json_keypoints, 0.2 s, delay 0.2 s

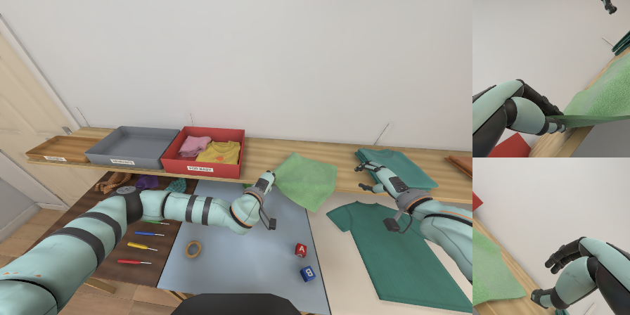R 417 -395 421, 70 11 -71, 70 11 71, 36, tips 13 15 104, 18 64 105, 4 64 105. L 453 -127 363, 62 -38 -68, -59 35 -73, 0, tips 13 -31 106, 19 -44 106, 7 -42 107. Base. Head 0 40. Camera 81 -2 793, 76 0 -65, 0 -100 0
{"right": {"points": [333.4, -407.9, 506.0, 397.7, -397.9, 401.4, 436.8, -391.9, 441.0], "thumb": [12.7, 14.9, 104.3], "index": [17.7, 63.6, 105.4], "middle": [3.7, 63.5, 105.2]}, "left": {"points": [378.3, -81.7, 445.6, 447.4, -123.3, 356.2, 459.1, -130.4, 370.7], "thumb": [12.7, -31.1, 106.1], "index": [19.1, -43.6, 106.0], "middle": [7.2, -42.2, 107.2]}, "base": [0.0, 0.0, 0.000], "head": [0.000, 0.700]}

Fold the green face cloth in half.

{"right": {"points": [333.3, -407.9, 505.9, 397.5, -397.9, 401.2, 436.8, -391.9, 440.9], "thumb": [12.7, 14.7, 104.3]}, "left": {"points": [379.9, -56.4, 445.6, 450.5, -93.9, 355.5, 462.6, -100.5, 370.0], "thumb": [15.4, -58.5, 95.1], "index": [15.9, -27.7, 99.0], "middle": [3.9, -31.0, 101.0]}, "base": [0.2, 0.1, 0.000], "head": [0.002, 0.699]}
